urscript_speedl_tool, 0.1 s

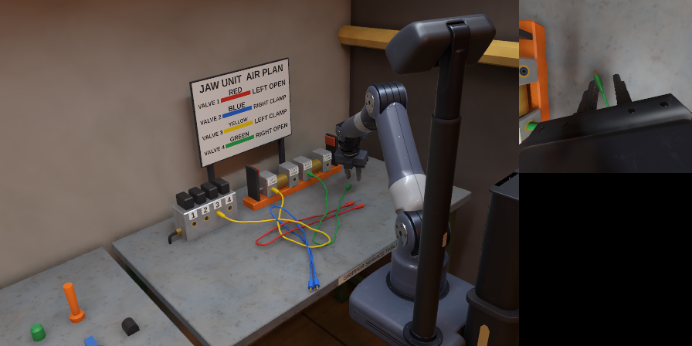R 302 808 1599, 16 95 28, 87 0 -49, 29. Base. Camera 868, -3 43 90, 100 7 0

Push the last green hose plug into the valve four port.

speedl(in_tool([-0.041, -0.059, 0.089, 0.04, 0.00, -0.10]), a=5)
rq_move(191)
set_base([0.000, 0.000, 0.00])
